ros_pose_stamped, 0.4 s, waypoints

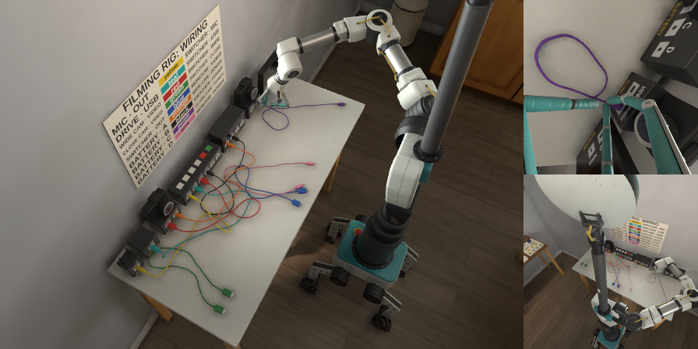R 697 -207 47, 39 0 -92, 92 1 39, 18, tips 0 -29 167, 6 -6 197, -8 -6 197. Base. Camera 146 858 1367, 25 -47 -85, -88 -47 0
pose: {position: {x: 0.6971, y: -0.2068, z: 0.0475}, orientation: {x: 0.689, y: 0.696, z: 0.141, w: 0.143}}
gripper: {position: 0.0182}
thumb: {thumb_x: 0.0000, thumb_y: -0.0287, thumb_z: 0.1673}
index: {index_x: 0.0059, index_y: -0.0057, index_z: 0.1967}
middle: {middle_x: -0.0077, middle_y: -0.0058, middle_z: 0.1966}
base: {forward: 0.0000, left: 0.0000, turn_left: 0.000}

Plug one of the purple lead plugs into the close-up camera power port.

pose: {position: {x: 0.6854, y: -0.2077, z: 0.0452}, orientation: {x: 0.689, y: 0.695, z: 0.146, w: 0.147}}
gripper: {position: 0.0268}
thumb: {thumb_x: 0.0000, thumb_y: -0.0287, thumb_z: 0.1672}
index: {index_x: 0.0059, index_y: 0.0148, index_z: 0.2021}
middle: {middle_x: -0.0058, middle_y: 0.0137, middle_z: 0.2009}
base: {forward: 0.0002, left: -0.0001, turn_left: 0.000}
